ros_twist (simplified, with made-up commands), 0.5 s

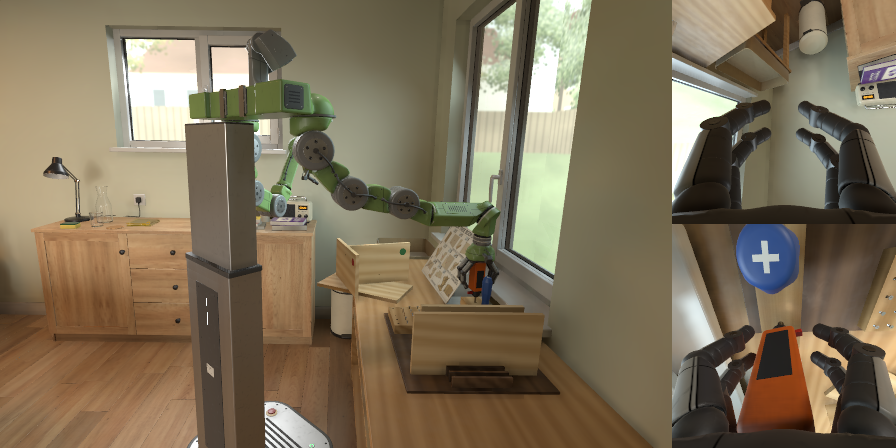R 590 -499 885, 7 7 -100, -71 70 0, 64, tips 19 -40 146, 18 40 146, -18 41 146, -18 -41 146. L 626 348 1182, 75 16 -64, -20 98 0, 30, tips 18 23 146, 18 -23 147, -18 -23 147, -18 23 147. Base. Camera -684 -1067 1362, 69 69 -20, 71 -70 1

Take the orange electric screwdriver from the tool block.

right_twist: {linear: {x: 0.009, y: 0.002, z: 0.002}, angular: {x: -0.11, y: 0.09, z: 0.18}}
right_gripper: {position: 0.064}
right_thumb: {thumb_x: 0.000, thumb_y: 0.000, thumb_z: 0.000}
right_index: {index_x: 0.000, index_y: 0.000, index_z: 0.000}
right_middle: {middle_x: 0.000, middle_y: 0.000, middle_z: 0.000}
right_ring: {ring_x: 0.000, ring_y: 0.000, ring_z: 0.000}
left_twist: {linear: {x: 0.000, y: 0.000, z: 0.000}, angular: {x: 0.00, y: 0.00, z: 0.00}}
left_gripper: {position: 0.030}
left_thumb: {thumb_x: 0.000, thumb_y: 0.000, thumb_z: 0.000}
left_index: {index_x: 0.000, index_y: 0.000, index_z: 0.000}
left_middle: {middle_x: 0.000, middle_y: 0.000, middle_z: 0.000}
left_ring: {ring_x: 0.000, ring_y: 0.000, ring_z: 0.000}
cmd_vel: {linear: {x: 0.000, y: 0.000}, angular: {z: 0.000}}
